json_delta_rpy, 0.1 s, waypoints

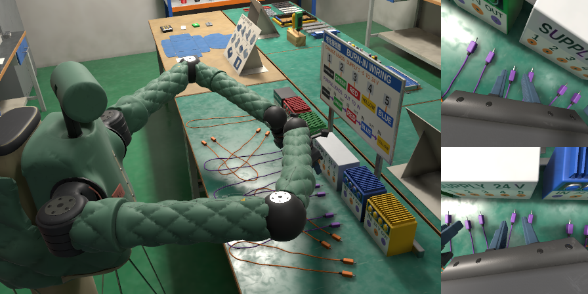R 809 234 102, 37 19 -91, 46 -89 0, 31. L 754 394 72, 37 20 -91, 48 -88 0, 31. Camera 517 -1076 1024, -3 85 -52, 100 -1 -7

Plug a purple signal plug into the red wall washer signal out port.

{"right": {"position": {"x": 0.0, "y": -0.6, "z": 1.9}}, "left": {"position": {"x": -0.7, "y": -0.3, "z": 0.1}, "rotation": {"roll": -0.3, "pitch": 0.7, "yaw": -0.1}}}
